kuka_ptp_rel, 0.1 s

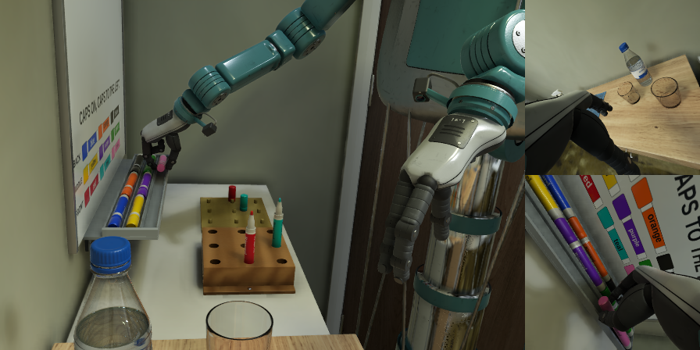R joints 9 44 -26 76 1 -57 52, 401 -521 140, -17 -31 -93, 87 -49 0, 9, tips 15 29 124, 16 60 126, 6 45 62. L joints 14 20 -27 107 0 -81 42, 458 201 256, 0 0 -100, -98 -20 0, 96, tips 15 12 123, 21 -106 124, 4 -106 125. Torso joints 522. Base. Camera 871 463 466, -59 -75 -30, -80 60 6

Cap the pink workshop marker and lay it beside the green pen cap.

R: PTP_REL {A1 -0.03, A2 0.21, A3 0.08, A4 0.35, A5 0.40, A6 -0.25, A7 -0.21}
R: GRIP(10.9)
R: SET_thumb({thumb_x -0.1, thumb_y -1.1, thumb_z 0.1})
R: SET_index({index_x -0.3, index_y 1.8, index_z 0.2})
